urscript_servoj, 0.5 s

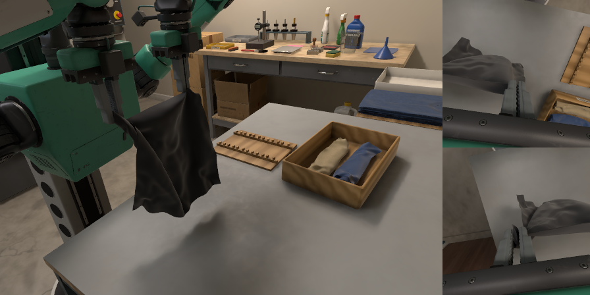R joints 124 43 -84 115 -54 105 -95, 414 -164 330, 0 -1 -100, 11 99 -1, 10. L joints 135 23 -98 104 132 -90 72, 435 26 331, 0 -1 -100, 11 99 -1, 2. Torso joints 501. Base. Camera 830 -489 514, -45 76 -48, 87 48 -6
servoj([2.1674, 0.7435, -1.4625, 2.0061, -0.9421, 1.8330, -1.6613]) # right
rq_move(232) # right
servoj([2.3526, 0.3986, -1.7168, 1.8099, 2.3057, -1.5711, 1.2528]) # left
rq_move(250) # left
set_torso([0.501])
set_base([0.000, 0.000, 0.0000])

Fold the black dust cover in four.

servoj([2.1862, 0.7075, -1.4442, 1.9677, -0.9165, 1.8518, -1.6480]) # right
rq_move(241) # right
servoj([2.3674, 0.4202, -1.7009, 1.7921, 2.3205, -1.6147, 1.2352]) # left
rq_move(253) # left
set_base([0.000, 0.000, -0.0001])
